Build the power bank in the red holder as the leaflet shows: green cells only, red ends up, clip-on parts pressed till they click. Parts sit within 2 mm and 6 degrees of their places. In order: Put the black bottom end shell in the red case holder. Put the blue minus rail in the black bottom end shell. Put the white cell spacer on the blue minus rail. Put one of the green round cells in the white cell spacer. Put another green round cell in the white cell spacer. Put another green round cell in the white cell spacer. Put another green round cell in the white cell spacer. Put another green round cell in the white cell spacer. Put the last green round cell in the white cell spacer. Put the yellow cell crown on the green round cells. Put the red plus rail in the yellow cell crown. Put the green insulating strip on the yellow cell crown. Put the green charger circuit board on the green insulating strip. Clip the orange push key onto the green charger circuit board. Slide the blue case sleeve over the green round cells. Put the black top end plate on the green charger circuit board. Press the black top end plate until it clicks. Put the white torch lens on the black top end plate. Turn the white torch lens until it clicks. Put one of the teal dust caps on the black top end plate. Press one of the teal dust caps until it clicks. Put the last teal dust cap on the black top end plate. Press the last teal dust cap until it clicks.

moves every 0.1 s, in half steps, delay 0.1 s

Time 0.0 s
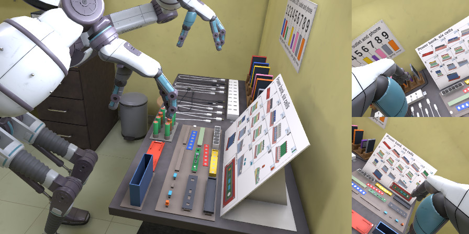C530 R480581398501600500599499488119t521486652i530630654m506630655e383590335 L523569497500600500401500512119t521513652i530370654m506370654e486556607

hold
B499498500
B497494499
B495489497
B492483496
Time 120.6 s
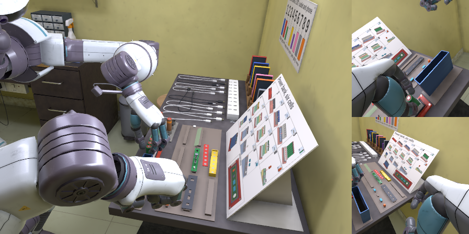C530 R489606343489595528594500535011t524536633i526580635m509554592e367591294 L481629421500600497414502552020t521462653i530421655m505422654e469595550

L564468514501488502500i500496500
L590498520502484503500
L601526522503482500500e498506504
L606540523503482500500e498510504
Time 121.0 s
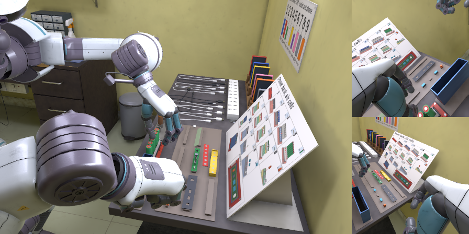C530 R489606343489595528594500535011t524536633i526580635m509554592e367591294 L493623423499600498411500545030t521467653i530417655m506417654e469591550

L606538523502482499500e498512501
L606538523502480499500e501514494
L604538523502480499500e501516492
L601538522502482499500e504512485
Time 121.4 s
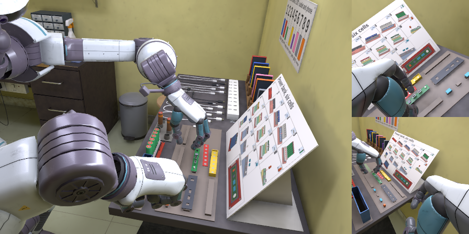C530 R489606343489595528594500535011t524536633i526580635m509554592e367590294 L515631429498600500406498533030t521467653i530417655m506417654e469593550

L594534520502484499500e504510485
L572528516502486499500e502512486
L548518510500490497500e502506489
L525508504
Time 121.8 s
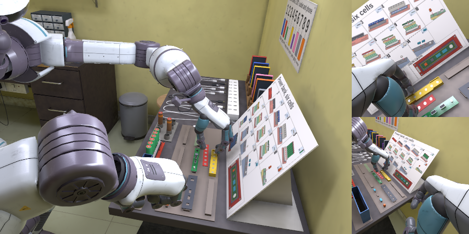C530 R489606343489595528594501535011t524536633i526580635m509554592e367591294 L534638433497600501402497522030t521467653i530417655m506417654e470596547

hold
hold
hold
hold
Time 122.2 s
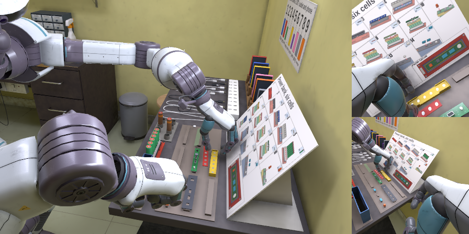C530 R489606343489595528594500535011t524536633i526580635m509554592e367591294 L537639434498600501402498520030t521467653i530417655m506417654e470596546

hold
L500510500
L500520500
L500524500
L500518500
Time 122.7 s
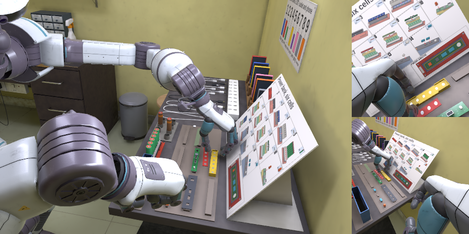C530 R489606343489595528594500535011t524536633i526580635m509554592e367591294 L537641434498600501402498520030t521467653i530417655m506417654e470597546

L500510500
L500506500
Lm499498501
Lt500498500i500502500m499500501
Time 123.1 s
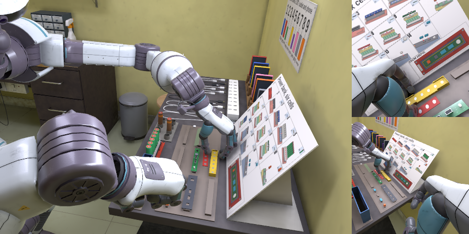C530 R489606343489595528594500535011t524536633i526580635m509554592e367590294 L537643434499600501402499520029t521467653i530417655m506418654e469598546

L500502500t500495500i500505500m500504501
Li500505500m500505500
Lt500495500i500506500m500506500
Lt500496500i500506500m500506500
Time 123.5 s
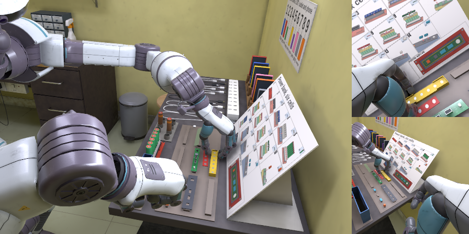C530 R489606343489595528594500535011t524536633i526580635m509554592e367591294 L537643434498600501402498520022t521464653i530421655m506421655e469599546

Lt500501500i500506500m500506500
Lt500497499i500502499m500501499
Lt501492498i500503498
Lt501487497i500505498m500501499
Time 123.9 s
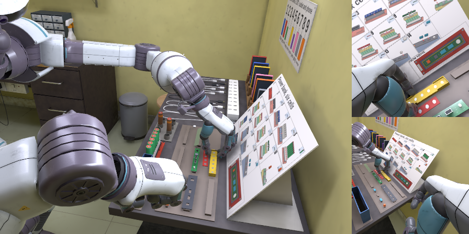C530 R489606343489595528594500535011t524536633i526580635m509554592e367591294 L537643434498600501402498520019t521465654i530425655m506426655e469598546

Lm500502499
Li500507498m500504498
hold
hold
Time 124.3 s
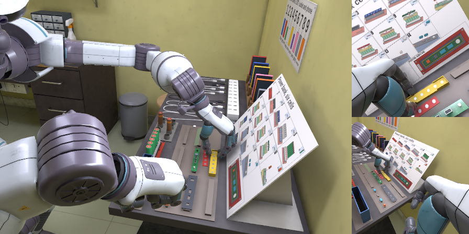C530 R489606343489595528594500535011t524536633i526580635m509554592e367591294 L537643434498600501402498520017t521462653i530425655m505424655e469599546

L491486501
L478470503
L451460510e496478522
L424460516e491482536
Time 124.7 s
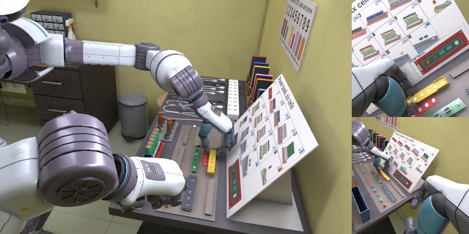C530 R489606343489595528594501535011t524536633i526580635m509554592e367591294 L535641434498600501402498520017t521462653i530425655m505425654e469598547

L407458521e489482540
L402460520e489484537
L400460518e490482531
L402460517501500502500e492480527
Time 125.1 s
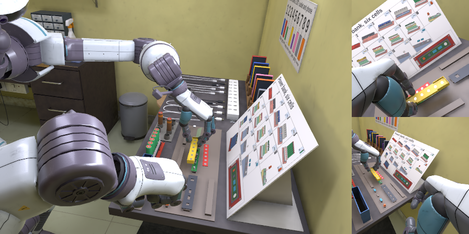C530 R489606343489595528594500535011t524536633i526580635m509554592e367590294 L517632438499600500402499520017t521462653i530425655m505425654e467594555

L403458519e493478522
L404462520e494480519
L417468517e495482511
L433478512501500502500e497488507
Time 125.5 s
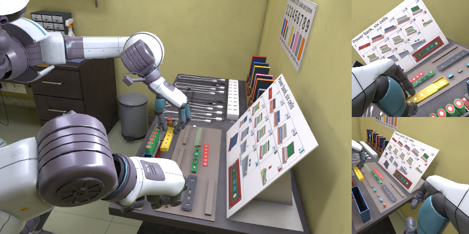C530 R489606343489595528594500535011t524536633i526580635m509554592e367591294 L496624441500600500402500519017t521462653i530425655m505425654e465590561

L459500507e499498508
L481520504
L494520502
hold
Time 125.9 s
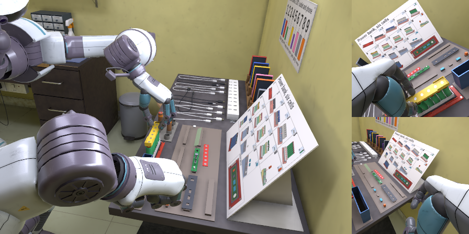C530 R489606343489595528594500535011t524536633i526580635m509554592e367591294 L486623443500600500402500519017t521462653i530425655m505425654e464589562

hold
hold
L502500499500500503500
L503502500497500507500
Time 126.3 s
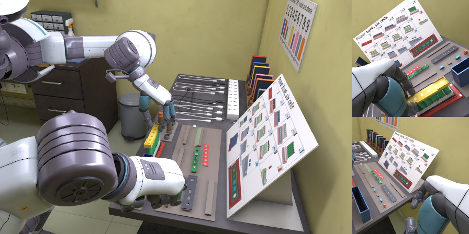C530 R489606343489595528594500535011t524536633i526580635m509554592e367591294 L486624443499600500402499519017t521462653i530425655m505425654e464590562

L503504500497500507500
L501502502497500507500
L500500500
hold
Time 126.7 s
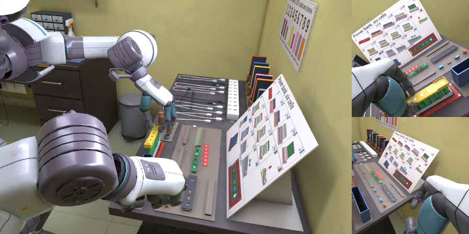C530 R489606343489595528594500535011t524536633i526580635m509554592e367591294 L486624443495600499402495519017t521462653i530425655m505425654e464591563

hold
hold
L500502500
hold
L500506500
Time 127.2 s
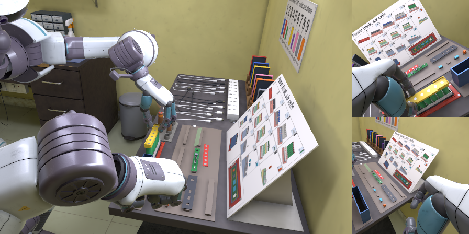C530 R489606343489595528594500535011t524536633i526580635m509554592e367591294 L486625443494600499402495519017t521462653i530425655m505425654e464591563

L500508500
hold
L502502499
hold
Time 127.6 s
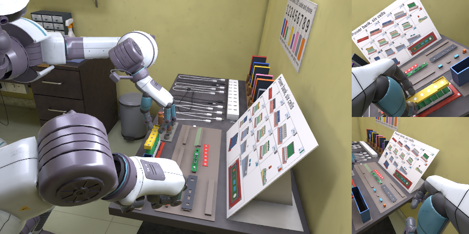C530 R489606343489595528594500535011t524536633i526580635m509554592e367591294 L487626443494600499402495519017t521462653i530425655m505425654e464592563

Lt501489497m501503500
hold
L500504500501500502500
L500508500
L500506500501500502500
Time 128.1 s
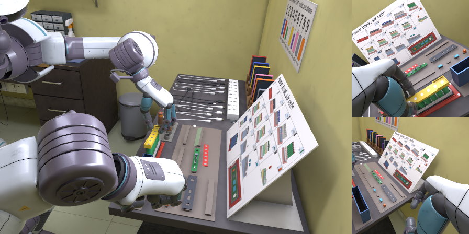C530 R489606343489595528594500535011t524536633i526580635m509554592e367591294 L487626443494600499402494519017t521462653i530425655m506424655e464592563

hold
hold
hold
Lt500494499i500504499m500502499
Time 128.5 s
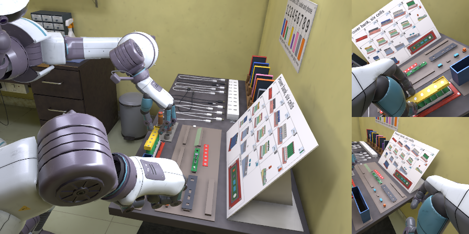C530 R489606343489595528594500535011t524536633i526580635m509554592e367591294 L486627443493600499402493519017t521462653i530425655m506424655e464592563

Lt499500500i500501500m500501500
Lt500501500i500499500m500499500
hold
Lt500500499i500499500m500498500
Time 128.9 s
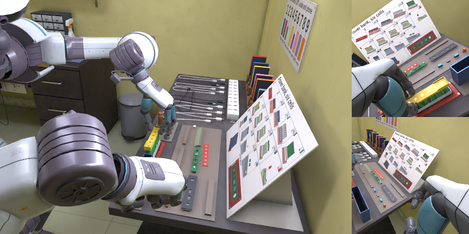C530 R489606343489595528594500535011t524536633i526580635m509554592e367591294 L486627443493600499402493519020t521464653i530424655m506424655e464592563

Lt500501500i500498500m500498500
Lt500504500i500495500m500496500
Li500496500
Lt500501500i500497500m500496500
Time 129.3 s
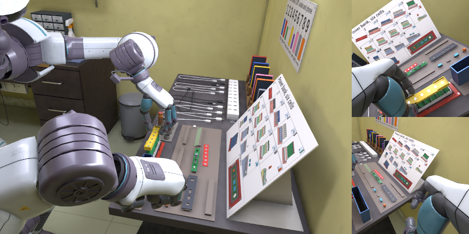C530 R489606343489595528594500535011t524536633i526580635m509554592e367591294 L486627443493600499402493519026t521466653i530420655m506420655e464592563

Lm500498500
Lm500499499
hold
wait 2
R510508518500494497500t500498500i500502500 L503486505t500501500i500498500m500499500
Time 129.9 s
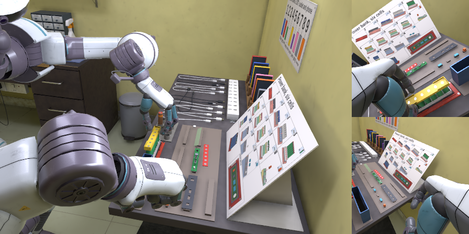C530 R489606343489595528594500535011t524536633i526580635m509554592e367591294 L487627443493600499402493519028t521466653i530418655m506418654e464592563

R519518538499488496500 L508472519498504501500
R529528560500480493500i500502500 L521472548496508501500
R539534577498472490500 L535482578492512503500e452496592
R543538587498468490500e563524524 L540484596491514504500e436498608
